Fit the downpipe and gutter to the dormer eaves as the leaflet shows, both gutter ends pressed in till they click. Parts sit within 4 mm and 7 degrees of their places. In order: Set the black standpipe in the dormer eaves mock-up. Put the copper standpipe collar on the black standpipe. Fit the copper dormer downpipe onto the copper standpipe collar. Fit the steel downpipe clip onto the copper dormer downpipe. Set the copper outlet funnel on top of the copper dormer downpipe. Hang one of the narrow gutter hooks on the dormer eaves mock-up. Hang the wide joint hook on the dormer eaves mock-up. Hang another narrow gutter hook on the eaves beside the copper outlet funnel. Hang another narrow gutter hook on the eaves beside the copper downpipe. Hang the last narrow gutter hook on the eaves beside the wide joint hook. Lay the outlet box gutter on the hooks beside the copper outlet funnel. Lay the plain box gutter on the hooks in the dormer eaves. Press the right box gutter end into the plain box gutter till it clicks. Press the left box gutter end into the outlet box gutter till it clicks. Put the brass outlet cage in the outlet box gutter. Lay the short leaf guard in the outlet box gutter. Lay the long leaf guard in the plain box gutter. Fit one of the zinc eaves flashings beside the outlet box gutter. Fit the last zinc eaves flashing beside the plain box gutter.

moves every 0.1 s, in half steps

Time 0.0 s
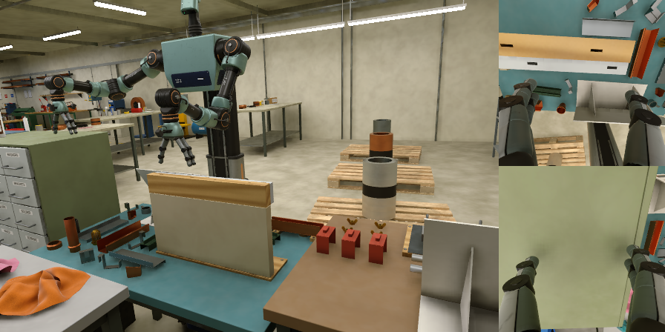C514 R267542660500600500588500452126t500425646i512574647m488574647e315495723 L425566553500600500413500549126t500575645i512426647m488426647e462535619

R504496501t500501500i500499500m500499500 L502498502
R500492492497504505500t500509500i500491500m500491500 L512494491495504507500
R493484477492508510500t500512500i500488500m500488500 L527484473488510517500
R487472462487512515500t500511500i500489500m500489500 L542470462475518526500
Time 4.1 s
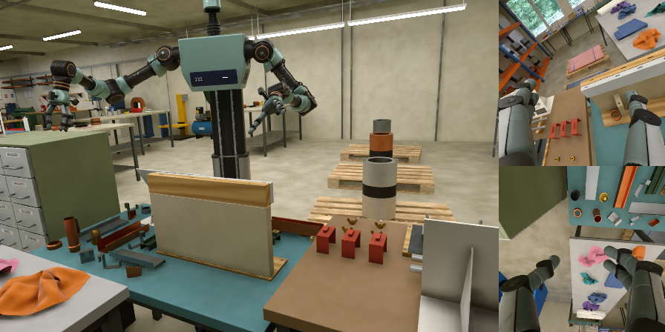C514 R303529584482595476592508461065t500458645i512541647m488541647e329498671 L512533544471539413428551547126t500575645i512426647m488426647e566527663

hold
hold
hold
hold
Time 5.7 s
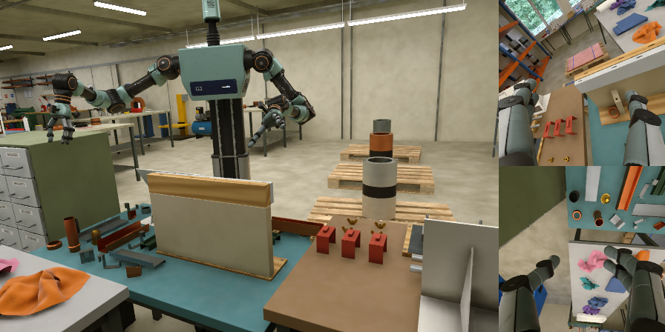C514 R302542584482595476592507461065t500458645i512541647m488541647e329511672 L511545544471539413428552547126t500575645i512426647m488426647e565540664

R502542502e502548498 L502544502e498546500
R502540502e502546496 L502542502e500544498
R502542502e502546498 L502542502e500544498
R502542502e500546498 L502542502e500544500
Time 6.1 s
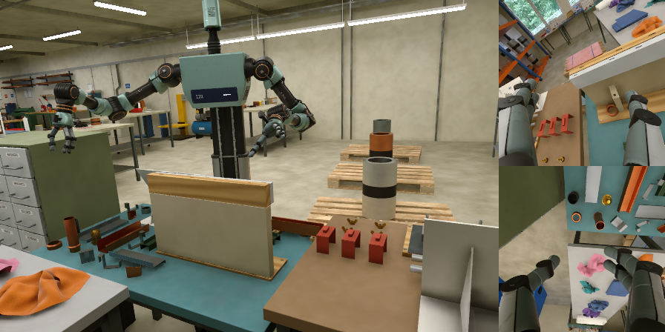C514 R302553584482595476592507461065t500458645i512541647m488541647e329520672 L511556544471539413428552547126t500575645i512426647m488426647e565549664

R502540502e500544498 L502540502e500544498
R502536502e500544496 L502536502e500542496
R502528502e498540496 L502528502e507538493
R502514502e500528496 L502516502e505526495
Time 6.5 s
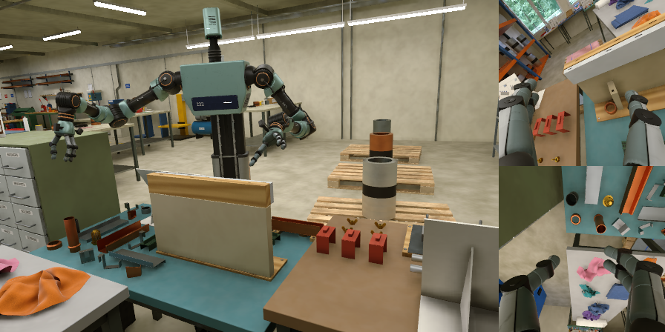C514 R301561584482595476592507461065t500458645i512541647m488541647e329529672 L511564544471539413428552547126t500575645i512426647m488426647e565558664

hold
hold
hold
hold
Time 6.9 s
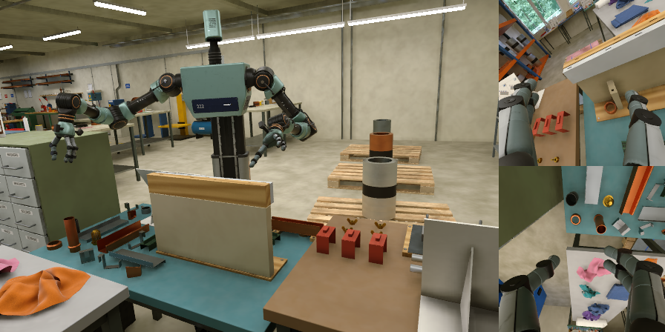C514 R302561584482595476592507461065t500458645i512541647m488541647e329530672 L511564544471539413428552547126t500575645i512426647m488426647e566559663

R502500502
R500512504500504500500
R497534506500510500500
R493562511502520500500
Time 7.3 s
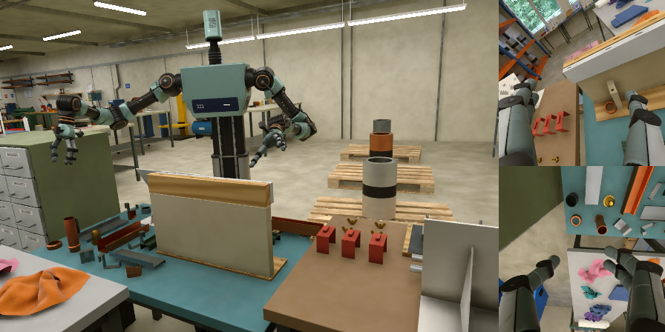C514 R301565584481595477590507458065t500458645i512541647m488541647e330531672 L511565544471539413428552547126t500575645i512426647m488426647e566559663

R488586517502526502500
R485604522500532504500
R485610524498536504500
R485610526495542505500
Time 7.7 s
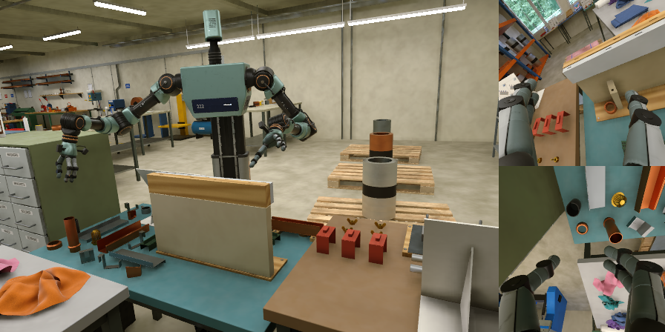C514 R298585588475595481579509439065t500458645i512541647m488541647e334539675 L511565544471539413428552547126t500575645i512426647m488426647e566559663

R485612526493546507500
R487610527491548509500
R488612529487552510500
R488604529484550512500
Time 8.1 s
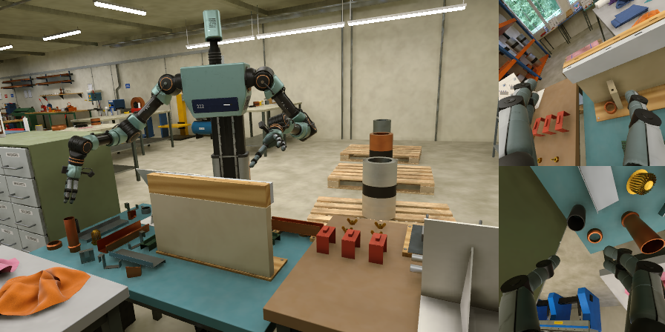C514 R295606592466593486556508418065t500458645i512541647m488541647e343550676 L511565544471539413428552547126t500575645i512426647m488426647e566559663

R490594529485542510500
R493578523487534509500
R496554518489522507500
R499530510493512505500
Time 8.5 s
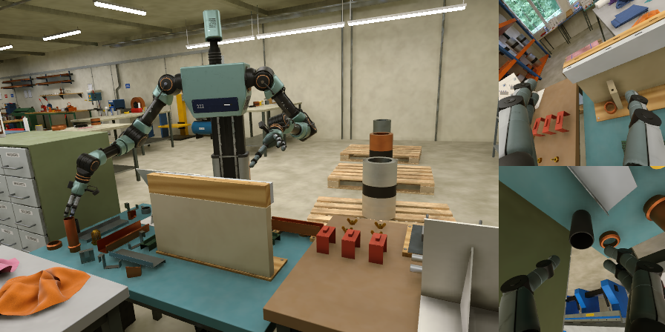C514 R292625597456589488531502405065t500458645i512541647m488541647e349556676 L511565544471539413428552547126t500575645i512426647m488426647e566559663

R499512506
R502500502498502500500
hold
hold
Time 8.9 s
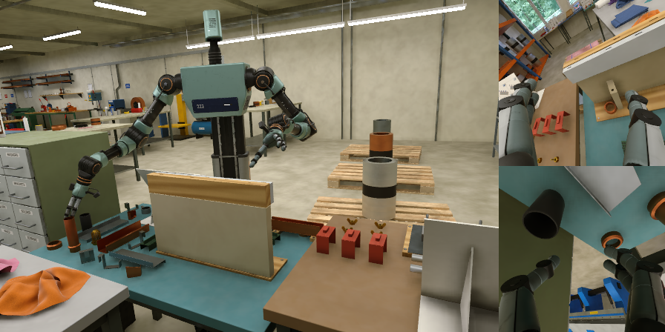C514 R292627598455588487527500404065t500458645i512541647m488541647e350557676 L511565544471539413428552547126t500575645i512426647m488426647e566559663

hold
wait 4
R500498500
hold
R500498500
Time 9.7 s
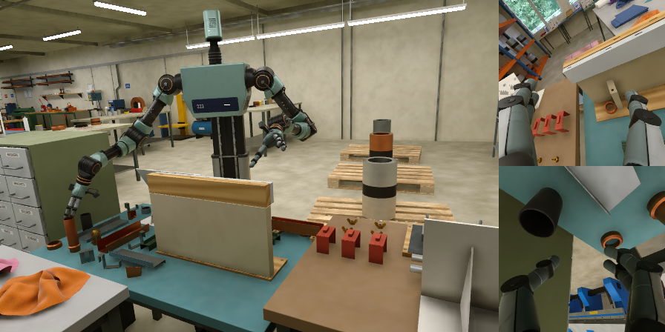C514 R292627598455588487527500404065t500458645i512541647m488541647e350557676 L511565544471539413428552547126t500575645i512426647m488426647e566559663

hold
hold
R511490511501512508500
R521484525502524514500
R530484534497538510500
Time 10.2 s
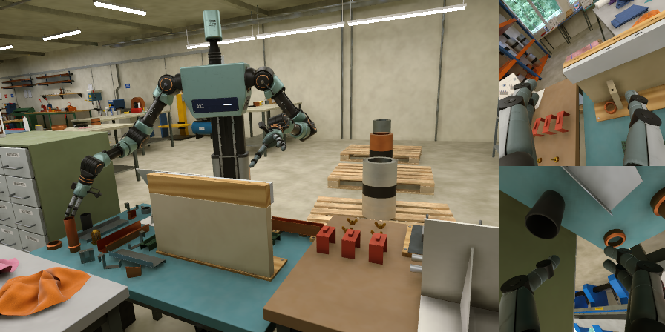C514 R294626600450586492519502402065t500458645i512541647m488541647e352558677 L511565544471539413428552547126t500575645i512426647m488426647e566559663

R531488540493548505500
R529498548496552502500
R522510553500548500500
R509512545501536492500
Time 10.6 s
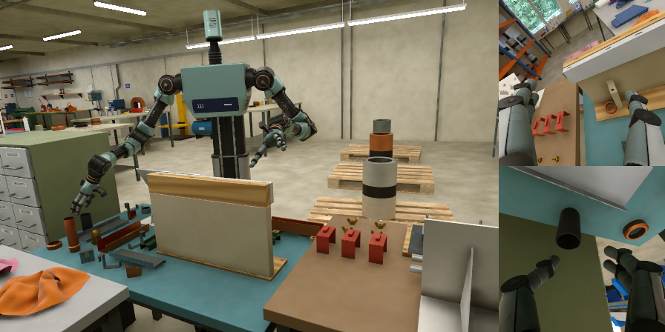C514 R299626610448585507485499401065t500458645i512541647m488541647e354560680 L511565544471539413428552547126t500575645i512426647m488426647e566559663

R498510534499520488500
R494504519499510490500
R499502508
hold
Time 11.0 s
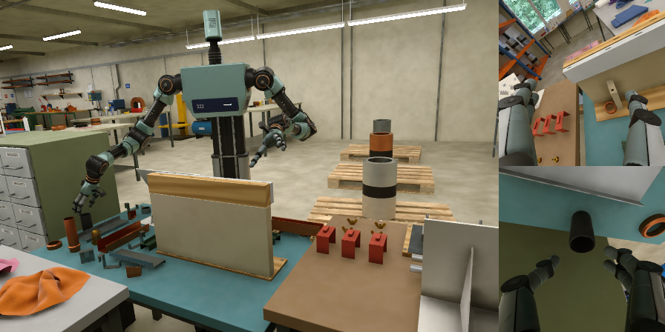C514 R299628614454588512475500403065t500458645i512541647m488541647e352558681 L511565544471539413428552547126t500575645i512426647m488426647e566559663

hold
hold
hold
hold
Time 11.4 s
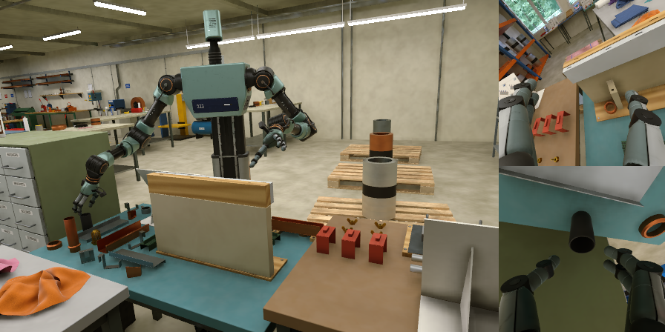C514 R299628614454588512475500403065t500458645i512541647m488541647e352558681 L511565544471539413428552547126t500575645i512426647m488426647e566559663

R502516502t500502500i500498500m500498500
R504534500498498500500t500511499i500492499m500492499
R506542501t500503500i500498500m500498500
R504540500t500513498i500490499m500490499
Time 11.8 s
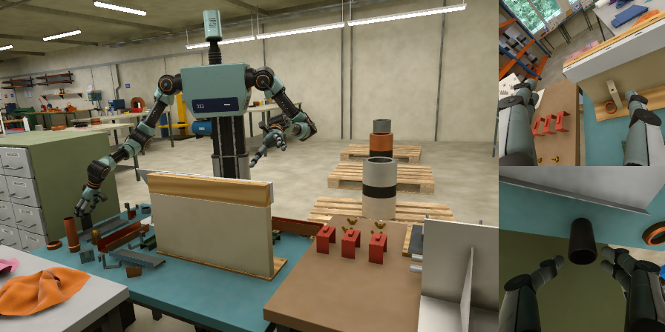C514 R300634614455588511476500403055t500464645i512536646m488536646e354560679 L511565544471539413428552547126t500575645i512426647m488426647e566559663

R502532500t500498500i500501500m500501500
R502526502i500501500m500501500
R500512502t500494501
hold
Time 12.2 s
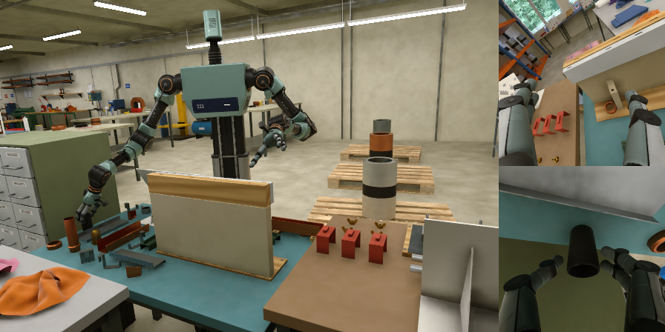C514 R300639614455588511476500403055t500463645i512536646m488536646e357562677 L511565544471539413428552547126t500575645i512426647m488426647e566559663

hold
Rt500504500i500496500m500496500
Rt500505500i500495500m500495500
Rt500505500
Rt500505500i500495500m500495500
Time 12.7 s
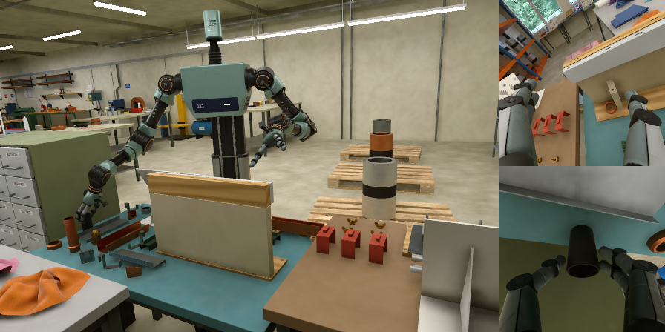C514 R300639614454588511476499403048t500467645i512532646m488532646e357562677 L511565544471539413428552547126t500575645i512426647m488426647e566559663

Rt500505500i500495500m500495500
Rt500505500i500495500m500495500
Rt500505500i500495500m500495500
Rt500500499i500499500m500501500
Rt500509498i500494499m500493499
Rt500519493i500486496m500486496
Rt500527490i500480494m500479494
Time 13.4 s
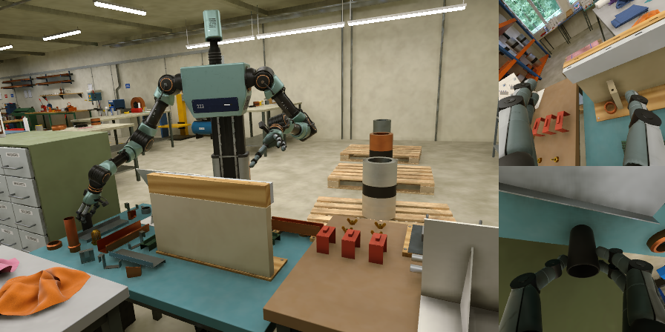C514 R300639614454588511476499403038t500473645i512528646m488529646e357562677 L511565544471539413428552547126t500575645i512426647m488426647e566559663

hold
Ri500480494m500479494
hold
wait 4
R502492502
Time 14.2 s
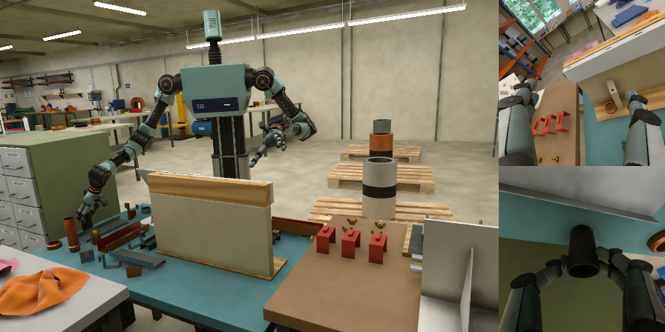C514 R300639614455588511476499403037t500473645i512527646m488528646e357562677 L511565544471539413428552547126t500575645i512426647m488426647e566559663

R502474500
R502458500
R500454502
R502462504
